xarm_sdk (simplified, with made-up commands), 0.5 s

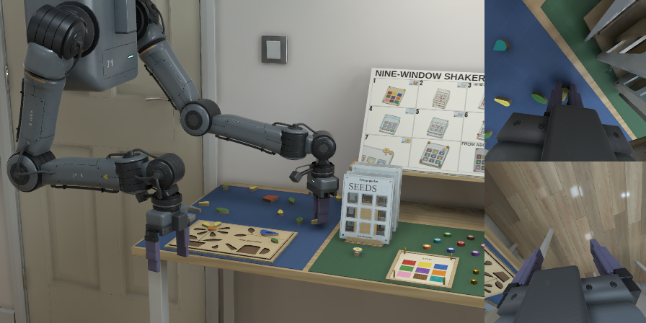R 300 -280 65, 0 0 -100, -34 -94 0, 94. L 589 180 28, 0 0 -100, 54 -84 0, 15. Base. Camera 835 -1777 720, -23 94 -26, 97 23 0
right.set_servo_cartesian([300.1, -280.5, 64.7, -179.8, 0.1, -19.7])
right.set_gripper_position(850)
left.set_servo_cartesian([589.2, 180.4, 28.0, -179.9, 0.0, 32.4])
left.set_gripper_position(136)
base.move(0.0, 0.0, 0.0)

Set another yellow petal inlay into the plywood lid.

right.set_servo_cartesian([300.1, -280.3, 64.7, -179.8, 0.1, -19.7])
left.set_servo_cartesian([529.8, 159.3, 52.4, -179.9, -0.1, 32.2])
left.set_gripper_position(0)
